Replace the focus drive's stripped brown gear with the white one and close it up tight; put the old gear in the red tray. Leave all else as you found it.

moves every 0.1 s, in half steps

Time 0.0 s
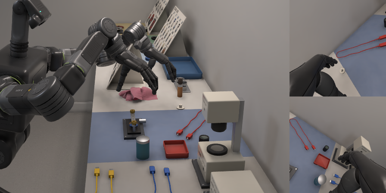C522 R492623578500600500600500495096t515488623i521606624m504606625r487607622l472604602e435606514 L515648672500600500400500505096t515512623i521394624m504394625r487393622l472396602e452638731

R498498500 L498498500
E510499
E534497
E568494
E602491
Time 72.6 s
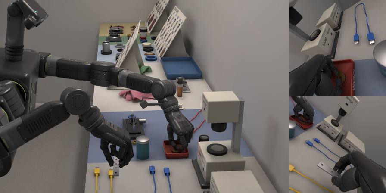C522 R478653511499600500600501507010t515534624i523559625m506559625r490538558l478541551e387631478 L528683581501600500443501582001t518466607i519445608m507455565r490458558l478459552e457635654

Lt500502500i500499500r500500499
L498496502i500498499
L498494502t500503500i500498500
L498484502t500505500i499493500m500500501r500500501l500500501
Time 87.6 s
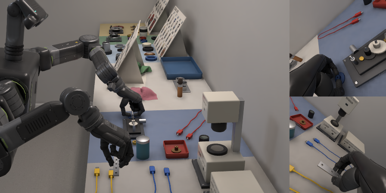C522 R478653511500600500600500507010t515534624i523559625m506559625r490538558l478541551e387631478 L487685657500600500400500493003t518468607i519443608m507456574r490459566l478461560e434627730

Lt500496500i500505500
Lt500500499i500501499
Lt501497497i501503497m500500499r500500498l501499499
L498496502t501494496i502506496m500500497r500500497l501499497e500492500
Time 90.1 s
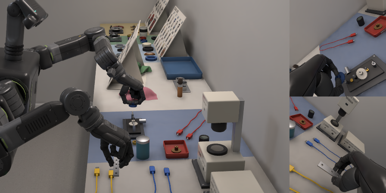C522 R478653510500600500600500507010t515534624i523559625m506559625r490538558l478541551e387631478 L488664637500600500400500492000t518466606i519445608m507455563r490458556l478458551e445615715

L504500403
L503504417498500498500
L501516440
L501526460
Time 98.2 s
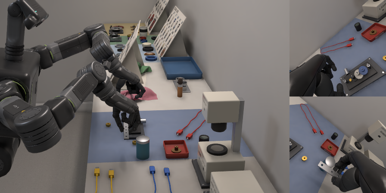C522 R484654570501600501600499508010t515534624i523559625m506559625r490538558l478541551e430617491 L484656639500600500400500495022t516479607i516427608m506457574r490460565l479461559e445611713

R509498628502498500500 L460482622
R509500628 L460492624
R511500626 L462494624
R509500626502498498500 L462496624
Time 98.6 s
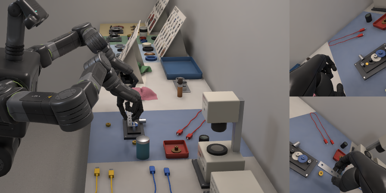C522 R486655594500600501600500509010t515534624i523559625m506559625r490538558l478541551e449612509 L477654662501600499400501494022t516479607i516427608m506457574r490460566l479461559e429613733

R509502626 L460496624502498502500e383522584
R508506620 L460494622
R507514610 L462492620500498500500
R506526594 L463496612
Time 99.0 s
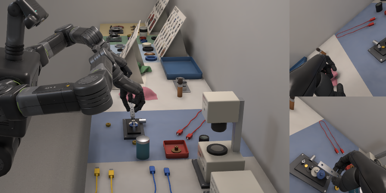C522 R487657616500600502600499509010t515534624i523559625m506559625r490538558l478541551e461610530 L470653684500600500400500493022t516479607i516427608m506457574r490460566l479461559e406618747

R505534578 L466496601
R505536558 L473496581
R503536540 L479494562
R502532522 L489496535
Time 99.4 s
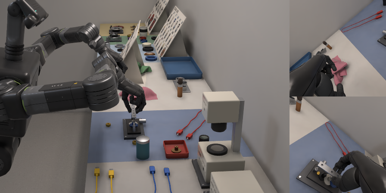C522 R488664627501600502600499509010t515534624i523559625m506559625r490538558l478541551e466613543 L465653699500600499400500493022t516479607i516427608m506457574r490460566l479461559e388624753

R499528508
L498498500
R498506496
hold
hold
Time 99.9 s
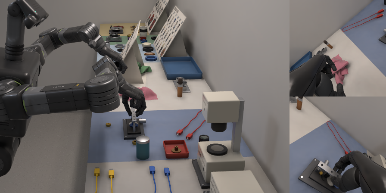C522 R488667627501600502600499509010t515534624i523559625m506559625r490538558l478541551e466615544 L465653700500600500400500493022t516479607i516427608m506457574r490460566l479461559e385624753

hold
hold
hold
R499496494 L499496494
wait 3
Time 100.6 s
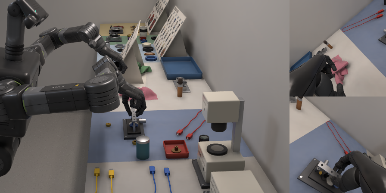C522 R488667627501600502600499509010t515534624i523559625m506559625r490538558l478541551e466615544 L465653700500600500400500493022t516479607i516427608m506457574r490460566l479461559e386624753

hold
R496500498500498500500
R494504499
R494506497502498500500
R496504496
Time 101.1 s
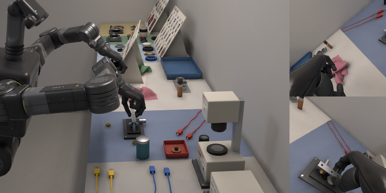C522 R488668627501600502599499511010t515534624i523559625m506559625r490538558l478541551e466615544 L465653700500600500400500493022t516479607i516427608m506457574r490460566l479461559e386624753

R498504498
hold
R498502498
R498502498
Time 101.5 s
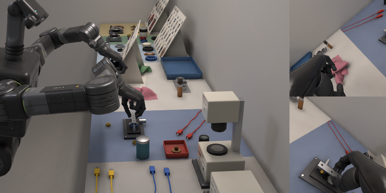C522 R488668627501600503599499511010t515534624i523559625m506559625r490538558l478541551e466616543 L465653700500600500400500493022t516479607i516427608m506457574r490460566l479461559e386624753

hold
R500502498
R500504498
R498506498
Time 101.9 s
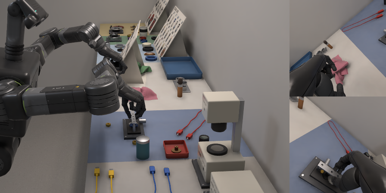C522 R488670627501600503599499511010t516534624i523559625m506559625r490538558l478541551e466616543 L465653700500600500400500493022t516479607i516427608m506457574r490460566l479461559e386624753

R498506498
R498506498
R498508498
R498508498
